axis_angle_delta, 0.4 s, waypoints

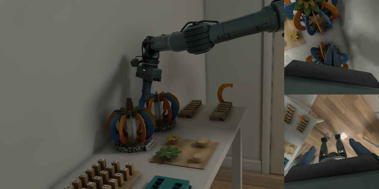R 345 -72 406, 0 0 -100, 0 -100 0, 110. L 478 555 136, -2 26 -97, 100 9 0, 2. Base. Camera -688 1134 518, 87 -42 -27, -46 -89 -8

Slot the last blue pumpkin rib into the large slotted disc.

right position: 0.0 0.0 0.0
left position: 0.0 0.0 -0.6; gripper: 0.0
